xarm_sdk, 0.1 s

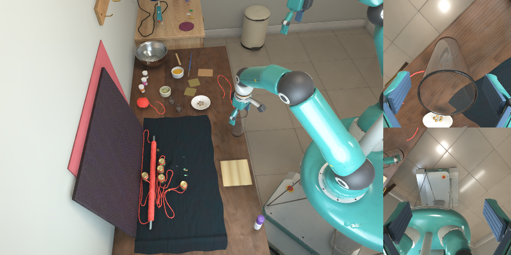R 505 -131 441, 0 0 -100, 0 -100 0, 96. L 524 121 119, 0 0 -100, 0 100 0, 96. Camera 156 790 1038, 43 -42 -80, -74 -67 -4
right.set_servo_cartesian([504.9, -131.1, 440.7, -180.0, 0.1, 0.0])
right.set_gripper_position(850)
left.set_servo_cartesian([524.4, 120.6, 118.7, -180.0, -0.1, -180.0])
left.set_gripper_position(850)

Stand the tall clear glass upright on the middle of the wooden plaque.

right.set_servo_cartesian([504.8, -131.2, 440.7, -180.0, 0.0, 0.0])
left.set_servo_cartesian([524.1, 121.1, 119.3, -180.0, 0.0, -180.0])
left.set_gripper_position(496)
